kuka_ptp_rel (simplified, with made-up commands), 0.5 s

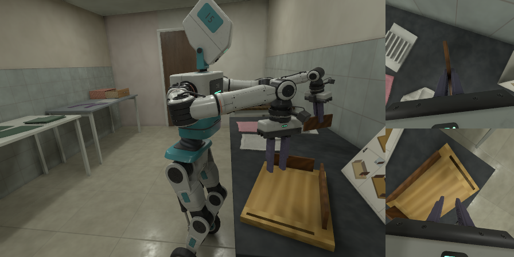R joints 88 61 -79 94 -91 99 -97, 480 -360 979, 0 0 -100, -77 -64 0, 36. L joints 84 21 -65 56 58 -101 71, 652 253 993, 18 18 -97, 70 -72 0, 10. Torso joints 371. Base. Camera 511 -1020 1321, -44 85 -30, 90 44 -5

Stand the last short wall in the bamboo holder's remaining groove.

R: PTP_REL {A1 0.02, A2 -0.05, A3 0.00, A4 0.06, A5 -0.02, A6 0.03, A7 0.11}
L: PTP_REL {A1 4.36, A2 -16.45, A3 -0.19, A4 -21.35, A5 -3.54, A6 1.74, A7 6.64}
L: GRIP(0.0)
